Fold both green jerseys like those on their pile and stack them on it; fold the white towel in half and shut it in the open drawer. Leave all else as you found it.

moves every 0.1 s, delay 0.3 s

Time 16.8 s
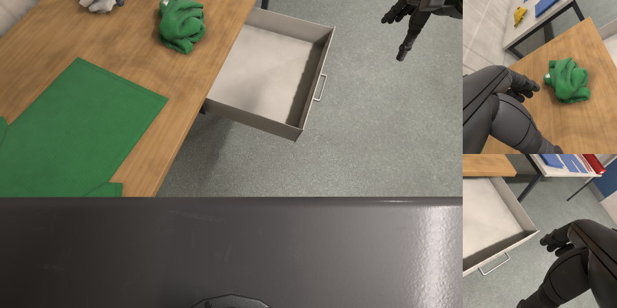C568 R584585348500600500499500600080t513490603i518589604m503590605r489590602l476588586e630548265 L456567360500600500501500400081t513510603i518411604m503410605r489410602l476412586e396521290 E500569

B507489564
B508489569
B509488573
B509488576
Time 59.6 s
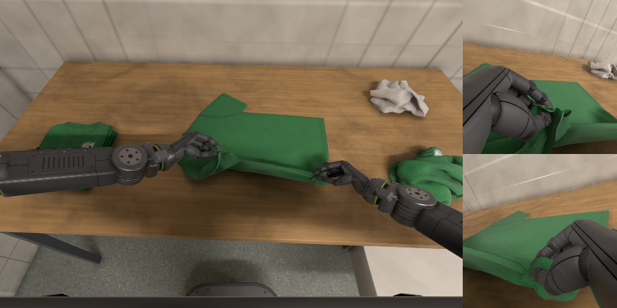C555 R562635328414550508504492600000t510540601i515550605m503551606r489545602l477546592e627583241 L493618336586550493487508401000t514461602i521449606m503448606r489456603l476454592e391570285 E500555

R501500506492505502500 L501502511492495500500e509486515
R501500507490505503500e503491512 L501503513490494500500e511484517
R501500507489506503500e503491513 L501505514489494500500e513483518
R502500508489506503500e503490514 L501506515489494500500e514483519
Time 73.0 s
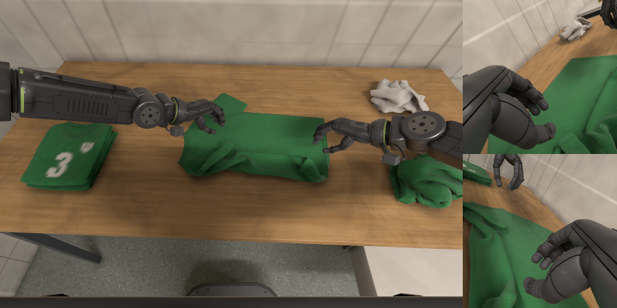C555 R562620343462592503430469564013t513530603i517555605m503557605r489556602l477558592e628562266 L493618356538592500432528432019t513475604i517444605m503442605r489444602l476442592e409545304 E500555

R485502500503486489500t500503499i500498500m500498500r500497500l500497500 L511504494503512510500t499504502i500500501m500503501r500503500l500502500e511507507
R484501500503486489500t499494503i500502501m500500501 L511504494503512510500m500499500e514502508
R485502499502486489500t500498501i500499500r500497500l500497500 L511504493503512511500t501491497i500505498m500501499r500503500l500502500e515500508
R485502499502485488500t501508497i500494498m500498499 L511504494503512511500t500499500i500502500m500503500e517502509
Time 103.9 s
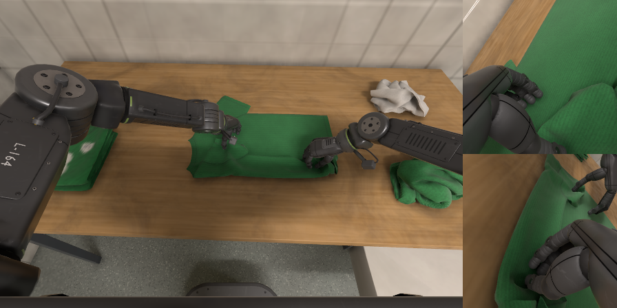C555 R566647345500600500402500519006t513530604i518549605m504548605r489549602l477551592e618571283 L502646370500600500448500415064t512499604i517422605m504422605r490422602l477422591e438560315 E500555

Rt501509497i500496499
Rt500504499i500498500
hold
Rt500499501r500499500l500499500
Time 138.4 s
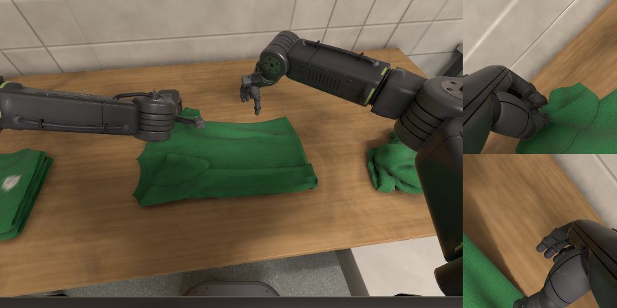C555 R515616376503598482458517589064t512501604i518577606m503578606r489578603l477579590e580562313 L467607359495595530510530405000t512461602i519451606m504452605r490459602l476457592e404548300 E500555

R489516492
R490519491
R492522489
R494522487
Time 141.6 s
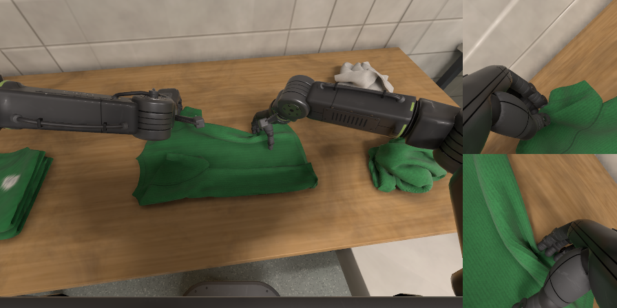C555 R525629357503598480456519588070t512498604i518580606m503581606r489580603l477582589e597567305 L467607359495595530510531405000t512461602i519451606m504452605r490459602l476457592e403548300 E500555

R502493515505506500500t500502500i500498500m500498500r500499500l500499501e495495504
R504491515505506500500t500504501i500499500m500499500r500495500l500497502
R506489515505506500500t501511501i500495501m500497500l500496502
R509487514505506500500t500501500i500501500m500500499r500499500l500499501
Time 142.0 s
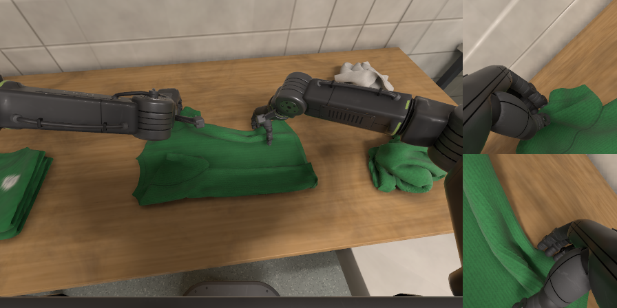C555 R525628361503598483460517590069t512499604i518581606m503581606r490580603l477580589e595567305 L467607359495595530510530405000t512461602i519451606m504452605r490459602l476457592e403548300 E500555

R511486514505506500500t500508500i500496500m500498500r500500499l500499500
R513487513505506500500t500497499i500502499m500498500
R514490512505506500500t500499499i500498499m500496500r500498500
R514494510505507500500t500500499m500498500l499501500
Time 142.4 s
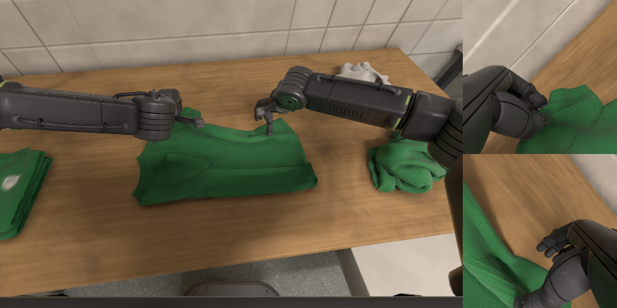C555 R527625367502599488467511594059t513506605i518577606m503578605r490576603l477577591e595565306 L467607359495595530510530405000t512461602i519451606m504452605r490459602l476457592e403548300 E500555

R515498509505507500500t500510500i500495501m500497500r500498500l499501500
R515502508505508500500t500501500i500499500m500499500
R514504507504507500500i500498500m500498500r500498500
R512505505503506500500
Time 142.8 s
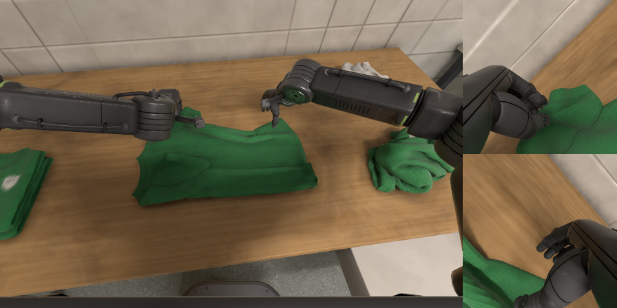C555 R532622373501600495475505597057t513505604i518576605m503575605r490575602l477575592e597564305 L467607359495595530510530405000t512461602i519451606m504452605r490459602l476457592e403548300 E500555

R510505504502505500500i500499500
hold
hold
hold
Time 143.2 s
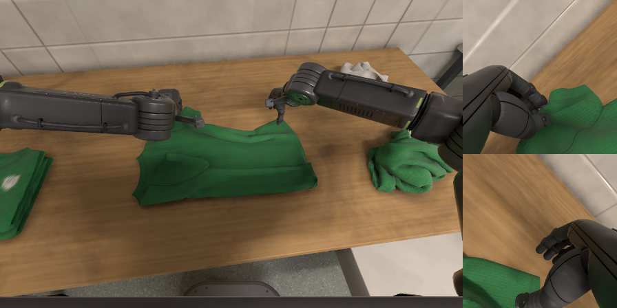C555 R537623375500600499483501598054t513506604i518574605m503574605r490574602l477576592e598566304 L467607359495595530510530405000t512461602i519451606m504452605r490459602l476457592e403548300 E500555

hold
R501500498501497500500i500499500m500499500l500499500
R502500498500494500500t500501500i500498500m500498500r500499500l500498500
R503500498500489500500t500505500m500499500
R504501497499486500500t500502500i500498500m500498500r500498500l500498500
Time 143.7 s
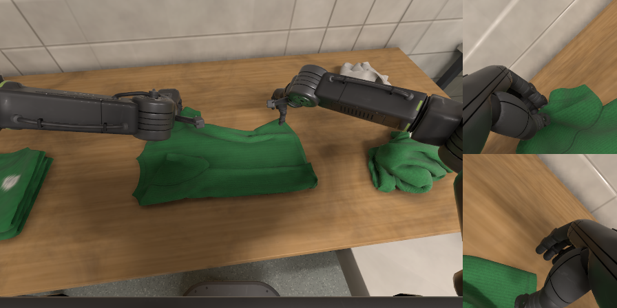C555 R538624376500600500485500599055t513506604i518573605m503573605r490573602l477576592e598566304 L467607359495595530510530405000t512461602i519451606m504452605r490459602l476457592e403548300 E500555

R504503497500485500500t500505500i500498500r500498500
R505505497500485500500t501511500i500494500m500496500r500497500l500498500
R504507497499486500500t500501500i500499500m500499500
R502508498499487500500t500506500i500496500m500497500l500499500e500499500
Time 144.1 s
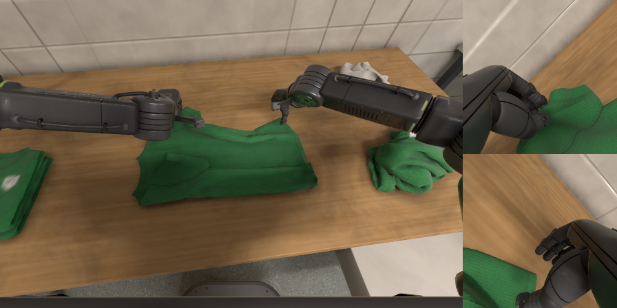C555 R539624375500600499472501596050t513509604i518571605m503572605r490572602l477573592e600566302 L467607359495595530510530405000t512461602i519451606m504452605r490459602l476457592e403548300 E500555

R501509499500490501500t499495500i500501500m500499500
R500509499500493501500
R501510499500495500500
R500508499
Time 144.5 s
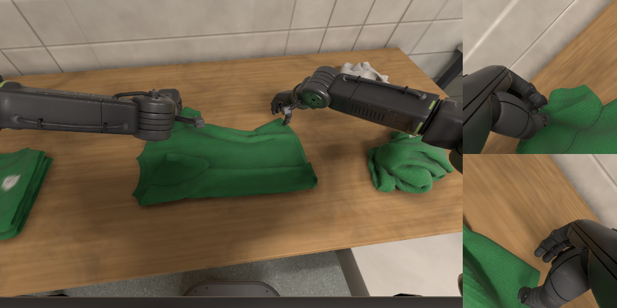C555 R540627375501600499456502590041t513514604i518568605m503569605r490570602l477571592e601566302 L467607359495595530510531405000t512461602i519451606m504452605r490459602l476457592e403548300 E500555

R500505499
hold
hold
hold
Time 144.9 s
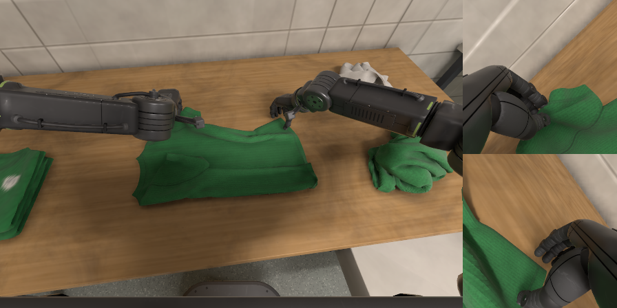C555 R540631375500600499451501587045t512510605i518569605m503569605r490570602l477571592e601567302 L467607359495595530510530405000t512461602i519451606m504452605r490459602l476457592e403548300 E500555

hold
R500500499
R500501499
R500502499
R499502498
R499502498
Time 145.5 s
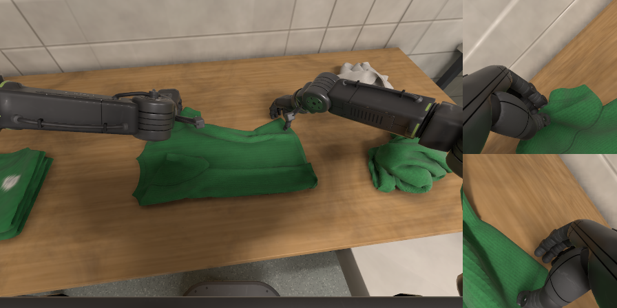C555 R540631375500600499451501587045t512510604i518569605m503569605r490570602l477571592e601567302 L467607359495595530510531405000t512461602i519451606m504452605r490459602l476457592e403548300 E500555

R500502498
R500502499
R500502499
R500502499
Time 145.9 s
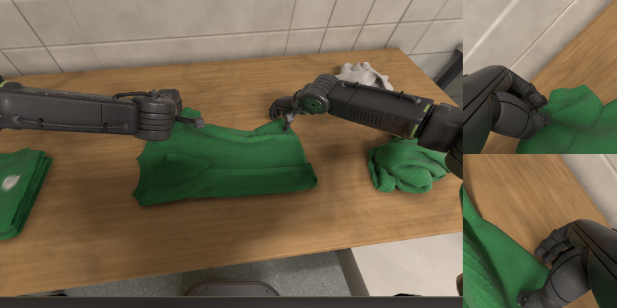C555 R540632375500600499451501587045t512510604i518569605m503569605r490570602l477571592e601568302 L467607359495595530510530405000t512461602i519451606m504452605r490459602l476457592e403548300 E500555

R500502499t500501500r500498500l500498500
R500502498t501506500i500497500m500499500r500493500l500494500
R501502498t501511499i500494500m500497500
R501502497t502521497i500490499m500494499l500496500
R501502497t503530492i500485497m500491498r500497500l500497500
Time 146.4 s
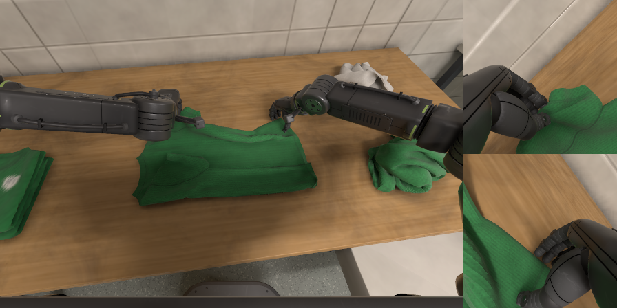C555 R540633375501600499451501587046t512510604i518569605m503568605r490569602l477571592e601568302 L467607359495595530510531405000t512461602i519451606m504452605r490459602l476457592e403548300 E500555

R501501497i500486497m500491498r500496500l500495500
R501501497t501512496i500491498m500493499r500495500l500494500
R501500497t499498501i500499500m500498500r500497500l500497500
R501500497t498487504i500504501m500502501r500501500l500501500
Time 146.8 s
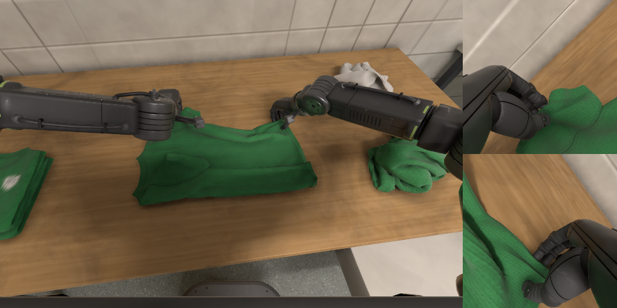C555 R541633375501600499451501587021t514527602i518559605m503563604r490563602l477565592e601568302 L467607359495595530510531405000t512461602i519451606m504452605r490459602l476457592e403548300 E500555

R501500497t498481505i500507502m500504502r500503500l500504500
R501500497m500502502r500502500l500502500
R501501497t499486503i500506502
R502502497t500494502i500501501m500499501r500498500l500498500
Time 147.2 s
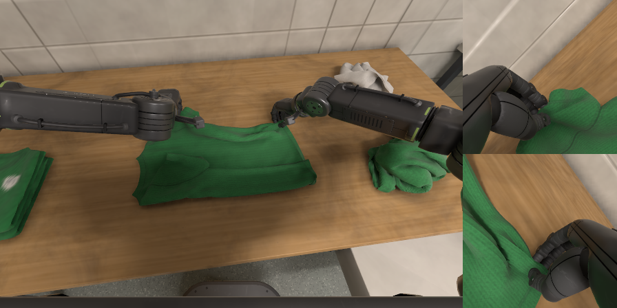C555 R541633374500600499451501587009t514534600i518554603m503558604r490559602l477560592e601568301 L467607359495595530510531405000t512461602i519451606m504452605r490459602l476457592e403548300 E500555

Rt500498501m500499500
R502502497t501506499i500496499m500498499r500494500l500494500
R502502497t501515497i500491498m500496499r500494500l500494500
R502502497t502522493i499487496m500494498
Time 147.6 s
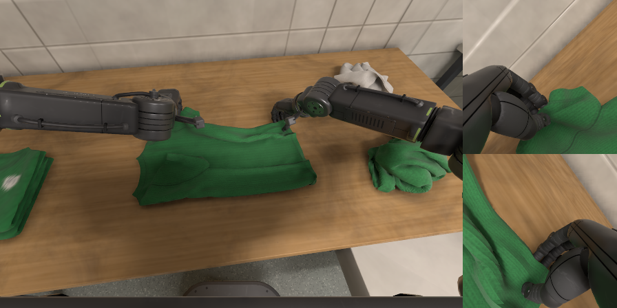C555 R541632373500600499451501587027t512520604i518560606m503560606r490560602l477562592e602568301 L467607359495595530510531405000t512461602i519451606m504452605r490459602l476457592e403548300 E500555

R501501497t503527489i499486496m500492498r500497500
R501500497t503520491i499489497m500493498r500497500l500497500
R501500497t502513494m500495499r500497500l500497500
R501501497t502510495r500496500l500496500
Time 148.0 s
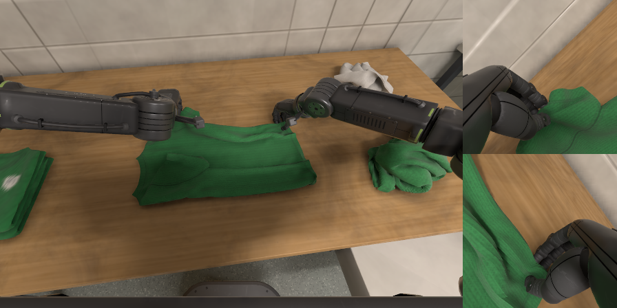C555 R542633373501600499451501587004t514536601i517551603m503555604r490554602l477556592e603568300 L467607359495595530510531405000t512461602i519451606m504452605r490459602l476457592e403548300 E500555

R501501497t502509496m500496499r500496500l500496500
R501501497t501507498i500491498m500497500
R501501497
R501502497t502510496i500489497m500496499r500499500l500498500
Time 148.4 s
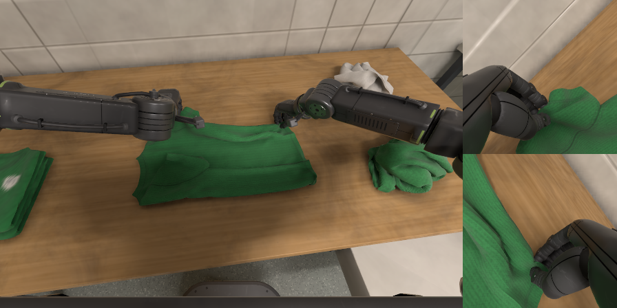C555 R542633372500600499451501587000t513539600i517551604m503551603r490550602l476552592e603568300 L467607359495595530510531405000t512461602i519451606m504452605r490459602l476457592e403548300 E500555

R502502496t502512495i500488496m500495498r500498500
R502502496t502513493i500487495m500494498l500498500
R502502496t502515493i500486495
Rt503517491i500484494m501493498r500499500
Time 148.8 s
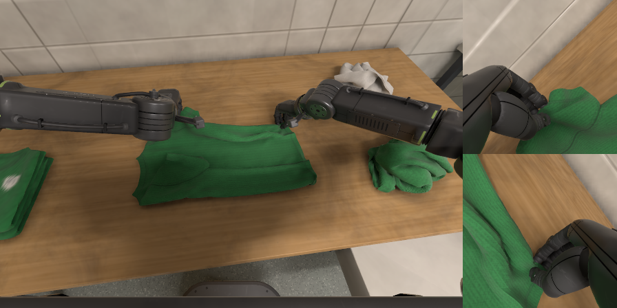C555 R542633372500600499451501587000t513539601i517551605m503550604r490548602l476549592e604568299 L467607359495595530510531405000t512461602i519451606m504452605r490459602l476457592e403548300 E500555

R502501497t503519489m501493497
R502502496t503520489i499482493m501492497r500499500l500499500
Rr500499500
R501501497
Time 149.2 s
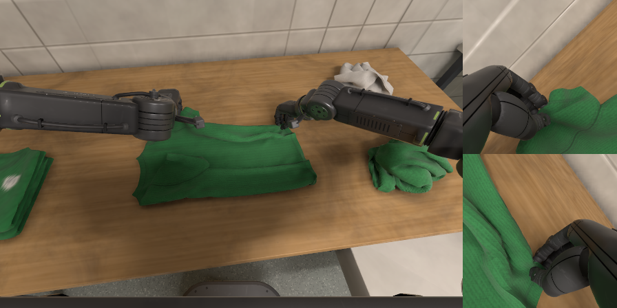C555 R543633371500600499451501587000t513539601i517551605m503550604r490546602l476548592e604568299 L467607359495595530510531405000t512461602i519451606m504452605r490459602l476457592e403548300 E500555

R502502498m501492497r500499500l501499500
Ri502481493r500499500
Rt504521488
R500502498r500499500l500499500
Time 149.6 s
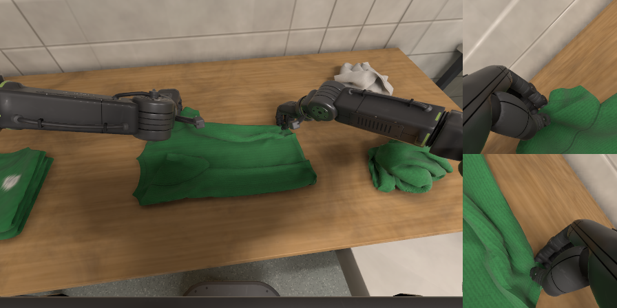C555 R543633370500600499451501587000t512539601i515551605m503549605r490545602l476547592e605568299 L467607359495595530510531405000t512461602i519451606m504452605r490459602l476457592e404548300 E500555

Rm500491496r500499500
R499501498l500499500
Rr500499500l500499500
Rt503521488
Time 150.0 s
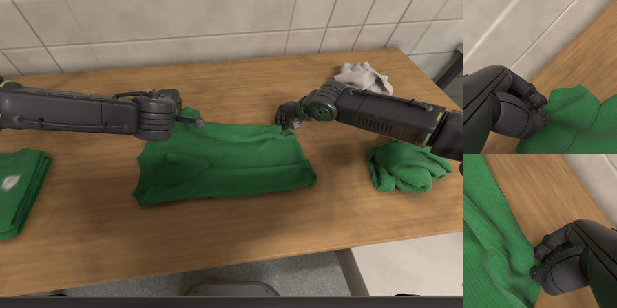C555 R543633370500600499451501587000t514540601i523547605m504549605r490544602l477546592e605568298 L467607359495595530510531405000t512461602i519451606m504452605r490459602l476457592e403548300 E500555

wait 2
R500498502501501500500m500490496 L499500501499500499500
R501495505501502500500 L498500504498501499500
R502490509503504501500 L497500506497501499500
R503486510504505501500t503521488r500499500l500499500 L497500507497501499500
R504484509505506501500 L497500506497501499500
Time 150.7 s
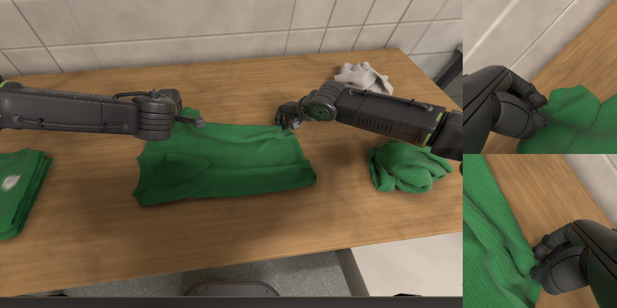C555 R543633370500600499451501587000t514540601i523547605m504549605r490543602l477545592e605568298 L467607359495595530510530405000t512461602i519451606m504452605r490459602l476457592e403548300 E500555

R504484507506507501500i493484493 L498500504497502500500
R504486503507507502500 L498499500497502500500
R504488497508507502500 L499498495498502500500
R505489490509507502500t505521488i497482492m501490495 L500497488499502500500e497495497
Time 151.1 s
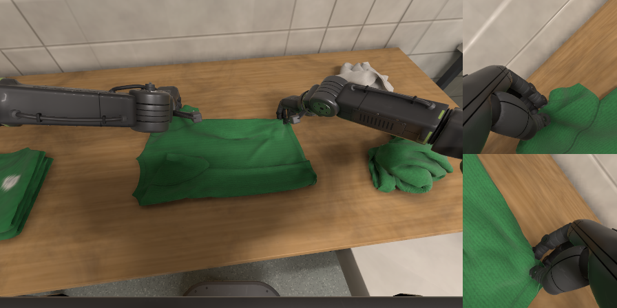C555 R544628374499600504457496590000t514540601i523548605m503548606r490542602l477544592e605567298 L466608361497597526509526404000t512461602i519451606m504452605r490459602l476457592e403548299 E500555

R505489484510506502500r500499500 L502496482500502501500
R505491480510506502500 L503496476500502501500
R505493479510505502500t505522487m501489495l500499500 L503495474
R504496481508505502500 L503497475500502500500
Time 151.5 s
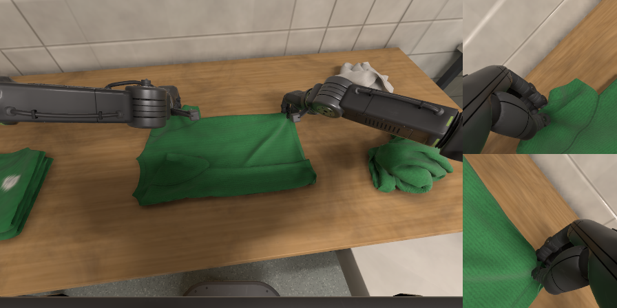C555 R546624373498599514465486593000t512541601i520549606m503549606r490542602l477544592e610568294 L466607359497597524507524403000t512461602i519451606m504452605r490459602l476457592e402546298 E500555

R503498483507504503500 L502500477
R503501485506503502500 L502503478500502500500
R503501486506503502500 L502506478
R502502487505503502500 L502509479500501501500e501503501
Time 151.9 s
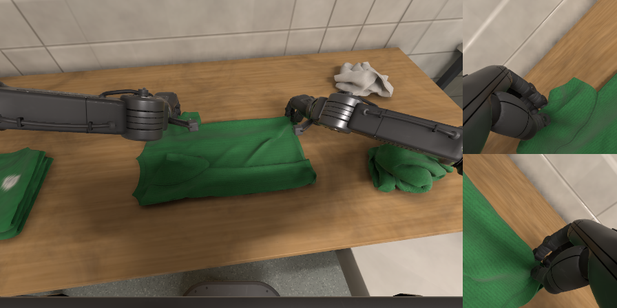C555 R547621368497597524471476593000t512541601i521548606m503549606r490542602l477543592e614570289 L467606352497597524505524403000t512461602i519451606m504452605r490459602l476457592e400546297 E500555

R502503488505503502500 L502511479499501501500
R501503489505502501500 L502513480
R501503490504502501500 L502514481499502500500
R501503490503502501500 L502514483
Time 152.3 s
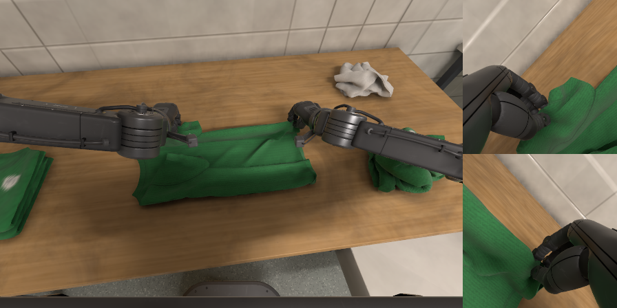C555 R548622363495595532476468592000t512541601i521548606m503549606r490542602l477543592e617573283 L468608344497597524503525403000t512461602i519451606m504452605r490459602l476457592e399548296 E500555

R501504491503502501500 L501514484500502500500
R501504492503502501500 L501515485
R501505493503502501500 L501516486500501501500e504505504
R501505494503501501500 L501517488500501501500e507503505
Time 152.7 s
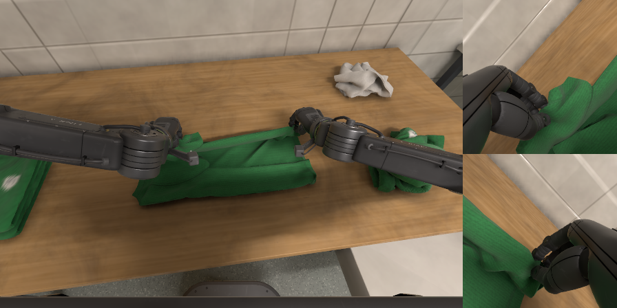C555 R549623360494593536479463591000t512541601i521548606m503549606r490542602l477543592e618575281 L469613338497597524501524403000t512461602i519451606m504452605r490459602l476457592e399551296 E500555

R501506494502501501500 L502518489500502501500e508501507
R500506495502501501500 L501518490e507502506
R500505495 L501517491e506503506
R500505496501501501500e500501500 L500514493500501500500e505504504
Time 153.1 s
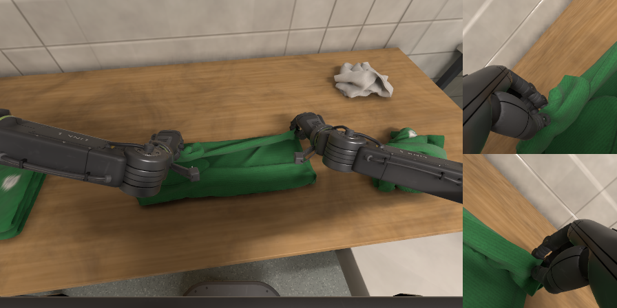C555 R549625358494592540481460590000t512541601i521548606m503549606r490542602l477543592e619577279 L469619334496597524499524403000t512461602i519451606m504452605r490459602l476457592e401553298 E500555

L500511494e504504503
R500501499
L500503498
hold
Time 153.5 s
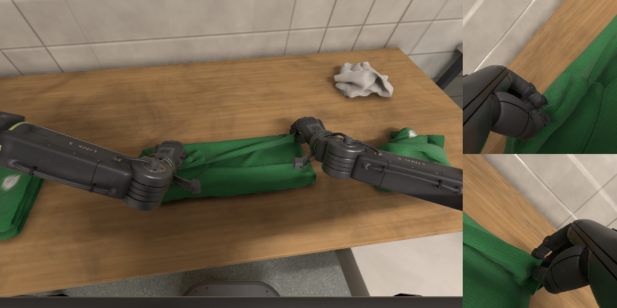C555 R549627357493591541483458589000t512541601i521548606m503549606r490542602l477543592e619578278 L470625331497597524498524403000t512461602i519451606m504452605r490459602l476457592e403554300 E500555

hold
hold
R500500499499500499500 L499500500499501500500
R499500500497500499500 L499500501497501500500
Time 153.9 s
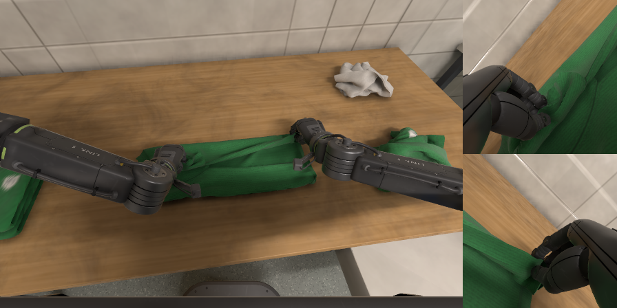C555 R549627357493591541483458589000t512541601i521548606m503549606r490542602l477543592e619578278 L470626331497597524497524403000t512461602i519451606m504452605r490459602l476457592e403555300 E500555

R499500502494499499500 L499500502495502500500
R499499503492499498500 L499501503494503500500
R499499503490499498500 L499501503493503499500
R499499502490499498500 L499501504493503499500
R500500502490498498500 L499501503493503499500
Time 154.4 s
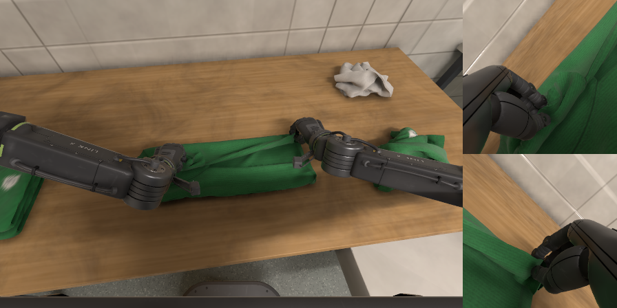C555 R549628357494593537482463591000t512541601i521548606m503549606r490542602l477543592e618577279 L470626331497598520496520402000t512461602i519451606m504452605r490459602l476457592e402554299 E500555

R500499502490499498500 L499501502493503499500
R500499501491499498500 L499500501494503499500
R499499500492499498500 L499499501495502500500
R499499500493500499500t503514493i496486495m501491496r500502500l500502500 L500499500496502500500t503483491i497516493m500507496r500498500l500498500
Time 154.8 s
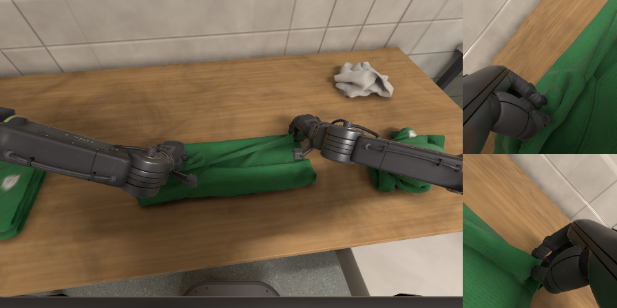C555 R549628358496597524479476595000t512541601i521548606m503549606r490542602l477543592e617574283 L469627332499599511492511401000t513461602i519451606m504452605r490459602l476457592e401551298 E500555

R500499499493500499500t501500500i497494498m501496498r500505500l500504500 L500499499t501497498i498507497m500502498r500494500l500496500
R500499499494500499500t501487503i498502500m500502499r500508500l500508500 L500499498498501499500t500510502i499498499m500496500r500493499l500491500
R500500498494500499500t501489503i498500499m500500499r500506500l500504500 L500499498498501500500i500500499m500498500r500493500l500494500
R500500497495500499500t501483503i498506499m500506499r500507499l500510500 L500500497497501500500t501515502i500494499m500493500r500493500l499491500
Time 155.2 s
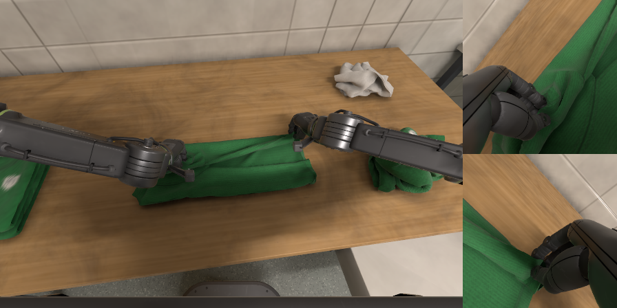C555 R549628358498599516479484596000t512541601i520548606m503549606r490542602l477544592e616572285 L469627333499600506490506401000t512462602i518451606m503453605r490458602l477457592e400550297 E500555

R500499497495500499500t500493501i499503500m500502500r500503500l500504500 L500500497497501500500t500507501i500497500m500497500l500496500
R500499496495500499500t500492500i500507500m500506500r500508500l500508500 L500500496t500508500i500493500m500493500r500492500l501493500
R500499495495500499500t500500499i500502500m500501500r500503500l500503500 L500499495498501499500t500502500i500498500m500498500r500496500l501496500
R501500495496500499500t500495500i500507500m500507500r500508500l500508500 L501499494t500506500i500493500m500493500r500492500l500492500
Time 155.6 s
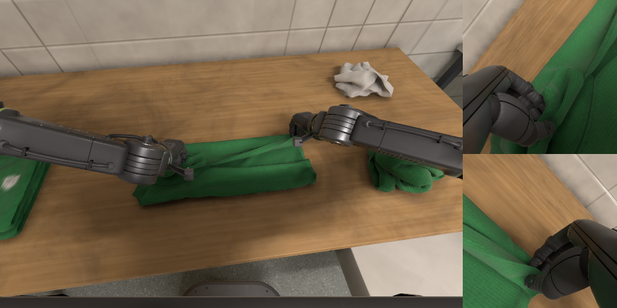C555 R549628357499600509479491597012t513527605i518551605m503552605r490550602l477552592e615571287 L469627332499600503488503401013t513473604i518448605m503448605r490449602l476448592e400549297 E500555

R501499494497500500500t500499500i500502500m500502500r500502500l500502500 L501499494499501500500t500502500i500498500m500498500r500497500l500496500
R501499494497500500500t500493500i500507500m500507500r500507500l500507500 L501500493t500506500i500493500m500494500r500493500l500493500
R500499494t500498500i500502500m500502500r500502500l500502500 L501500493t500502500i500498500m500498500r500498500l500498500
R500500495t500494500i500506500m500506500r500506500l500506500 L500500494t500505500i500495500m500495500r500495500l500495500
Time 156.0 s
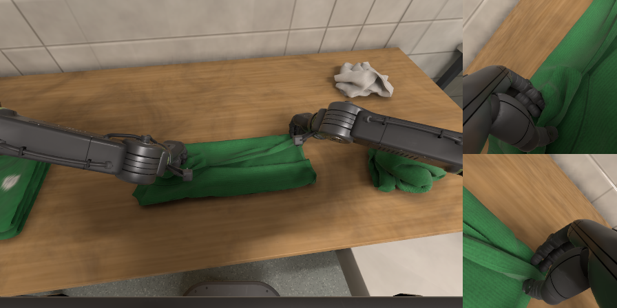C555 R550628356500600503478497598023t512522605i518557605m503558605r490558602l477560592e615570287 L470627330500600500487501401025t512479604i518442605m503442605r490441602l477440592e399549297 E500555

R500500496 L500499496
Ri500503500 L500499497
R500499498
hold
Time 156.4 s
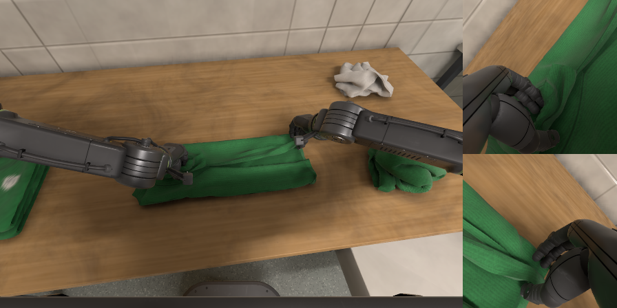C555 R550628354500600501478499598031t512518604i518562605m503562605r490562602l477564592e615570287 L470627329500600500487500401032t512483604i518438605m503438605r490437602l477436592e399549297 E500555

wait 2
R501499496 L500500495500501500500
R501499493 L501500491
R502499488 L502500485500502500500
R502499485499499500500 L503500481500503500500
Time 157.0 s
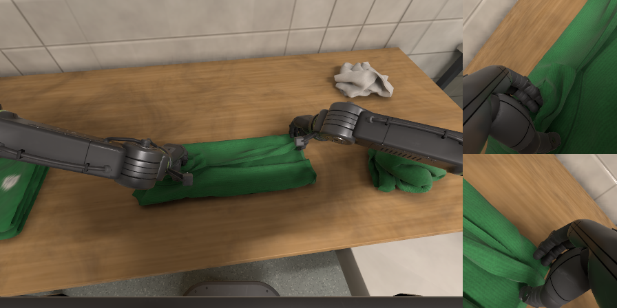C555 R550628353500600501478499598035t512515604i518563605m503564605r490564602l477566592e616570286 L470627328500600500487500401036t512485604i518436605m503436605r490436602l477434592e399549297 E500555

R502499482e507495492 L503500478500504500500
R502500480499498500500 L503500476499505500500
R502500480 L503500476499505500500
R502500481500498500500 L503500476499505500500
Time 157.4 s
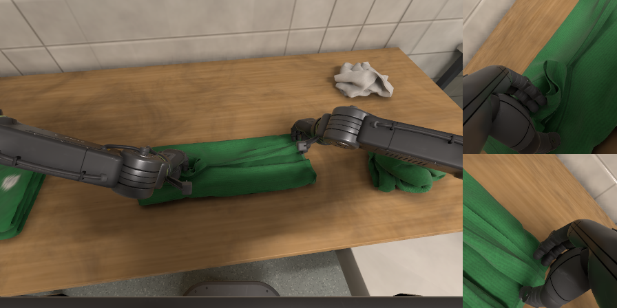C555 R551628349500600500478500597035t512515604i518563605m503564605r490564602l477566592e618569284 L471627322500600500484500401036t512485604i518436605m503436605r490436602l477434592e398550296 E500555

R503499482500498500500 L503500481500504499500
R502499484499498500500 L502500486500503500500
R501499489499498500500 L501500491
L500500495500501500500
